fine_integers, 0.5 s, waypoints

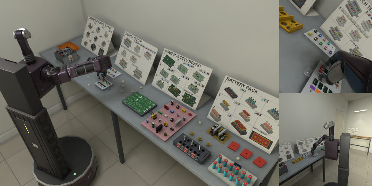R 463 -192 45, -12 5 -99, 93 -35 -13, 11, tips 13 22 104, 13 55 105, 5 36 62, -8 34 55, -17 33 50. Base. Camera -810 -1262 1210, 67 39 -64, 46 -89 -6
46309,-19203,4461,-24959,-17199,1057,1092,1261,2224,10440,1289,5533,10475,509,3620,6203,-809,3381,5515,-1749,3266,4992,0,0,0

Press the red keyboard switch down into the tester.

46165,-19170,3301,-24931,-17177,1099,1151,1256,2186,10430,1266,5651,10507,497,3640,6068,-814,3395,5508,-1726,3256,4989,-8,11,3
